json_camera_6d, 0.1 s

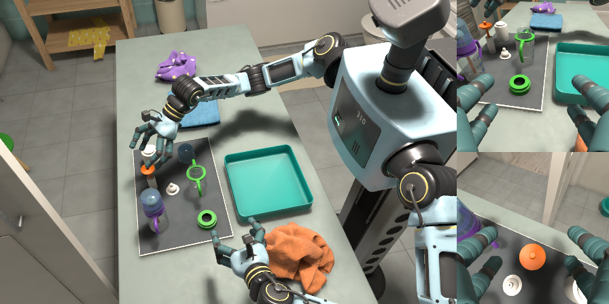R -235 8 1000, -57 79 22, -62 -59 51, 72, tips 19 -44 131, 19 44 131, -19 43 131, -19 -44 131. L 15 201 860, -33 -42 85, 93 -28 22, 80, tips 19 48 131, 19 -48 131, -19 -48 131, -19 48 131. Base. Camera 937, -2 -64 -76
{"right": {"position": [-0.235, 0.008, 1.000], "rotation": [-0.539, -0.154, -0.828, -0.620, -0.594, 0.513], "gripper": 0.072, "thumb": [0.019, -0.044, 0.131], "index": [0.019, 0.044, 0.131], "middle": [-0.019, 0.043, 0.131], "ring": [-0.019, -0.044, 0.131]}, "left": {"position": [0.015, 0.201, 0.860], "rotation": [-0.146, -0.864, -0.482, 0.934, -0.281, 0.221], "gripper": 0.080, "thumb": [0.019, 0.048, 0.131], "index": [0.019, -0.048, 0.131], "middle": [-0.019, -0.048, 0.131], "ring": [-0.019, 0.048, 0.131]}, "base": [0.000, 0.000, 0.000]}

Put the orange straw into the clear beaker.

{"right": {"position": [-0.240, 0.023, 1.012], "rotation": [-0.538, -0.154, -0.829, -0.620, -0.594, 0.513], "gripper": 0.063, "thumb": [0.019, -0.040, 0.131], "index": [0.019, 0.039, 0.131], "middle": [-0.019, 0.037, 0.131], "ring": [-0.019, -0.039, 0.131]}, "left": {"position": [0.015, 0.201, 0.859], "rotation": [-0.146, -0.864, -0.481, 0.934, -0.281, 0.221], "gripper": 0.080, "thumb": [0.019, 0.049, 0.131], "index": [0.019, -0.049, 0.132], "middle": [-0.019, -0.049, 0.132], "ring": [-0.019, 0.049, 0.132]}, "base": [0.000, 0.000, 0.000]}
